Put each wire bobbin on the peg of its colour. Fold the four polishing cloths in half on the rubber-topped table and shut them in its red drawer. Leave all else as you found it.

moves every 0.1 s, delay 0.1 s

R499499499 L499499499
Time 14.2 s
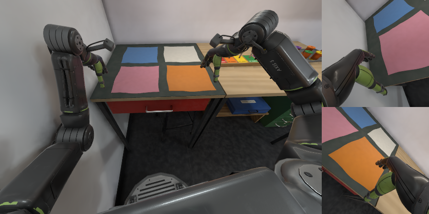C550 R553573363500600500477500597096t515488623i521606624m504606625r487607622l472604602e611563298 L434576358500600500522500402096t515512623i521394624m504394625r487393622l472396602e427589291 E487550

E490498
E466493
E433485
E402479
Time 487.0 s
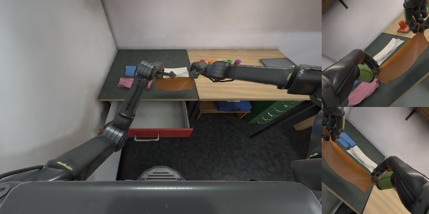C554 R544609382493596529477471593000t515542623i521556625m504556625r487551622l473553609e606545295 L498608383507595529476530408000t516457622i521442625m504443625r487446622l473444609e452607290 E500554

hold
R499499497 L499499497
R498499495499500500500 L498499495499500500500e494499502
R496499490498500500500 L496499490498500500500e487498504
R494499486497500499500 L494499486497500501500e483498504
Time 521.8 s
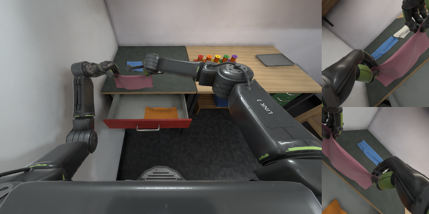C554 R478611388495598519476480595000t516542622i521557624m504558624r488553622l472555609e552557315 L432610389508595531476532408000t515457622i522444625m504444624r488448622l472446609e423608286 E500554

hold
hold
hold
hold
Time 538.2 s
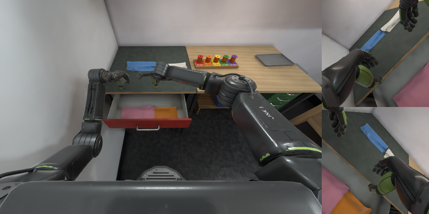C554 R490625383498600505478495597040t515519624i521574626m504574625r487575622l472577609e560566313 L444624384505598517472518405040t515480624i521426625m504426626r488425622l473423609e427610284 E500554

R515498506500502500500t500499500l500501500 L515498509499501500500l500499500e502490512
R515498505i499501500m500501500r500501500l500501500 L514497508499501500500t500501500i500498500m500499500r500498500e501489512
R514497505500501500500t500499500m500501500 L514497507499501501500l500499500e501490512
R512498504 L512497506499501501500e500491511
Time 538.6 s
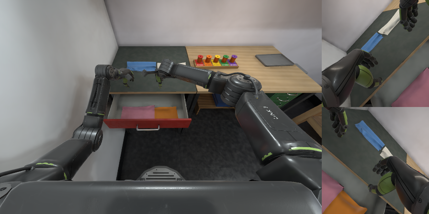C554 R496624386499600505480495598042t515518624i521575626m504575625r487576622l473578609e563566313 L450623389505599515471516406042t515482624i521424625m504424626r488424622l473422609e428606289 E500554

R508498502500501500500i500501500 L508498504499501500500e499492508
R505498501 L504498502e497494505
hold
hold
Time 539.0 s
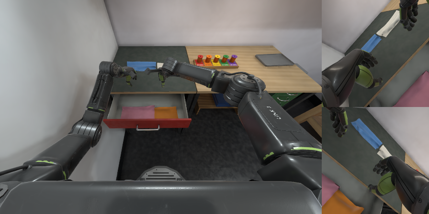C554 R500624388499600505481495598043t515518624i521576626m504576625r487576622l473578609e565565313 L454623391504599513470514406044t515482624i521423625m504424626r488423622l473422609e427603292 E500554

hold
hold
hold
B504501501
B512502502
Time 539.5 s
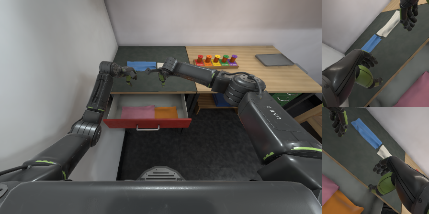C554 R500623388499600505482495598043t515518624i521576626m504576625r487576622l473578609e565565313 L454623391504599513470514406044t515482624i521423625m504424626r488423622l473422609e427603292 E500554

B520503503
B528503503
B535504504
B541506506
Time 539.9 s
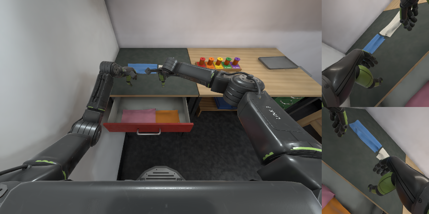C554 R500624389499600505482495598043t515518624i521576626m504576625r487576622l473578609e565566312 L454623392504599513470514406044t515482624i521423625m504424626r488423622l473422609e427603292 E500554

B545507507
B548507506
B550507506
B551507507
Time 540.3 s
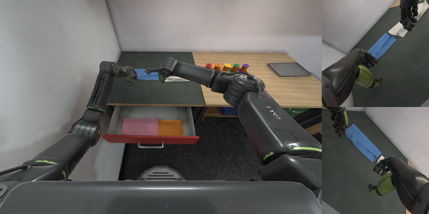C554 R500624388499600505482495598043t515518624i521576626m504576625r487576622l473578609e565565310 L454623391504599513470514406044t515482624i521423625m504424626r488423622l473422609e427603290 E500554

B549507507
B547506507
B543506506
B537505505
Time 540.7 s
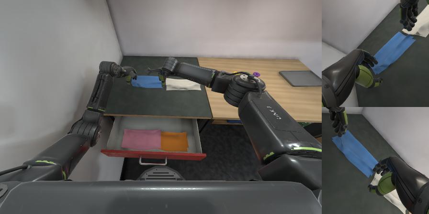C554 R500624388499600504482495598043t515518624i521576626m504576625r487576622l473578609e566565310 L454623391504599513470514406044t515482624i521423625m504424626r488423622l473422609e427603289 E500554

B531504504
B524503503
B516503502
R501498498 B507501501
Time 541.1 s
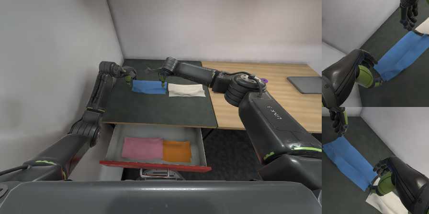C555 R500624387499600504482495598043t515518624i521576626m504576625r487576622l473578609e566565311 L454623390504599513470514406044t515482624i521423625m504424626r488423622l473422609e427603290 E500554

hold
hold
hold
hold
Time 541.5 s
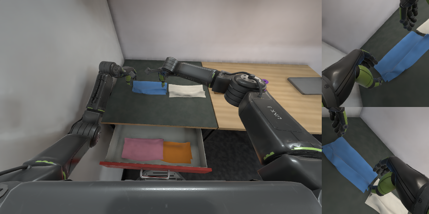C554 R500623388499600505482495598043t515518624i521576626m504576625r487576622l473578609e565565313 L454622391504599514470514406044t515482624i521423625m504424626r488423622l473422609e426603292 E500554

hold
hold
hold
hold
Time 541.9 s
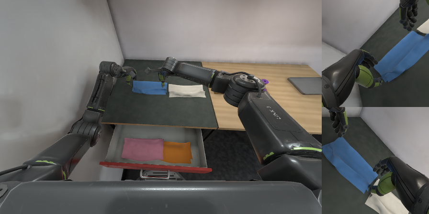C554 R500624388499600505481495598043t515518624i521576626m504576625r487576622l473578609e565565313 L454623391504599513470514406044t515482624i521423625m504424626r488423622l473422609e427603292 E500554

hold
hold
hold
Re499502501 L501498499e501501503
R500498499e499504501 Le500504504
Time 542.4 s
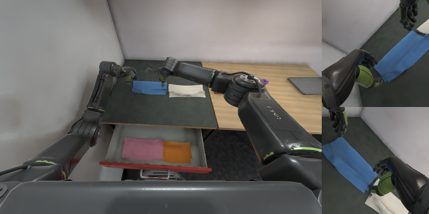C554 R500623388499600505482495598043t515518624i521576626m504576625r487576622l473578609e565565313 L454623391504599513470514406044t515482624i521423625m504424626r488423622l473422609e427603292 E500554

Re500506501 Le500506505
Re500507501 L500497499e500507506
R501498498e501508501 Le500509507
Re501509501 Le500510507
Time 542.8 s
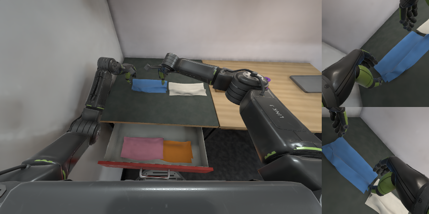C554 R500618388499600505482495598043t515518624i521576626m504576625r487576622l473578609e565562313 L454617391504599513470514406044t515482624i521423625m504424626r488423622l473422609e426601294 E500554

Re500510501 Le501510507
R500498499e499510501 Le501510508
Re499510501 Le501511508
Re499510501 Le500510508
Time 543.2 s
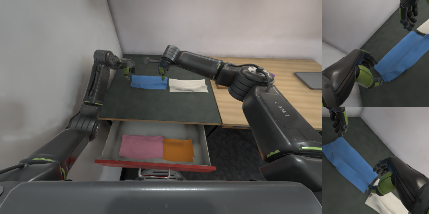C554 R500610388499600505481495598043t515518624i521576626m504576625r487576622l473578609e566558314 L454609391504599513470514406044t515482624i521423625m504424626r488423622l473422609e426597296 E500554

Re499510501 Le500510508
Re499510501 Le501509508
Re499509501 L501499499e501508507
R500499499e499507501 Le501506506
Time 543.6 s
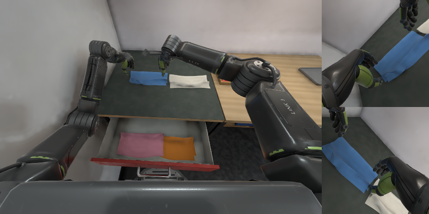C554 R500602388499600505482495598043t515518624i521576626m504576625r487576622l473578609e567555314 L454601391504599513470514406044t515482624i521423625m504424626r488423622l473422609e426595299 E500554

Re499505500
L500499499
hold
hold
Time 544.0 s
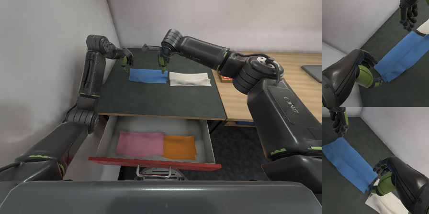C554 R500597388499600505482495598043t515518624i521576626m504576625r487576622l473578609e567552315 L454596391504599513470514406044t515482624i521423625m504424626r488423622l473422609e426593301 E500554

hold
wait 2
R501500500 L501500501
R501501502t500501500i500499500r500499500l500498500 L501501503t501499500i500501500m500501500r500502500l500502500
R502503507t501506500i500497500m500498500 L502503508499500500500t501494499i500503499m500502499
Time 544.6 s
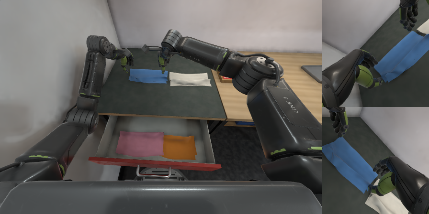C554 R500598389499600505482495598043t515518624i521576626m504576625r487576622l473578609e567552315 L454597392504599513470514406044t515482624i521423625m504424626r488423622l473422609e426592301 E500554

R503505512t500503500i500496500m500496500r500497500l500497500 L502505513498500501500t500497500i500504500m500504500r500504500l500503500
R502507515t500504500m500498500 L503506516498500501500t500496500i500502500m500502500
R503508516501500500500i500496500m500496500r500496500l500497500 L503508517498500501500i500503500m500504500r500504500l500504500
R503508515t500504500m500499500l500497500 L503508517498500501500t500498500i500501500m500501500e505484511
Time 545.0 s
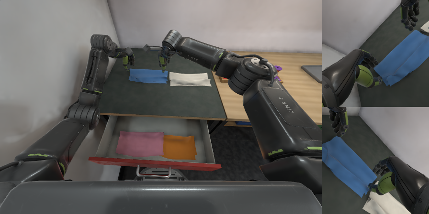C554 R501600394499600504482495598036t515522624i521573626m504573625r487574622l473576609e563553315 L454599397504599510470511405037t515478624i521427625m504427626r488426622l473424609e429589304 E500554

R503508514t500502500m500497500r500497500 L502507515498500501500t500493499i500504500m500503499r500502500
R502507511t500504499i500497499 L501506513t500499500i499500500m500501500
R502506510t500499500i500499500m500499500l500499500 L502506510499500500500t500495499i500503499m500502499r500501500l500501500
R502507508t500499500m500499500 L502508508t500501500i500501500m501500500
